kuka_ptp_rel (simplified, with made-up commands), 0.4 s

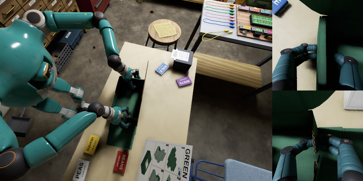R joints 115 58 -98 99 -124 50 -8, 661 -124 26, 60 11 -79, 8 -99 -8, 0, tips 0 -10 129, 12 5 131, -12 6 133. L joints 97 52 -71 95 -130 71 -19, 661 119 13, 56 -2 -83, -1 -100 2, 5, tips 0 15 128, 12 -8 130, -12 -8 130. Torso joints 385. Base. Camera 724 -275 769, -8 41 -91, 98 19 0

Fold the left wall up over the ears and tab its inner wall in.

R: PTP_REL {A1 -0.06, A2 -0.15, A3 -0.03, A4 -0.45, A5 0.25, A6 -0.22, A7 -0.33}
L: PTP_REL {A1 -1.07, A2 -1.37, A3 -0.68, A4 -1.73, A5 -1.30, A6 -1.09, A7 0.33}
L: GRIP(0.0)
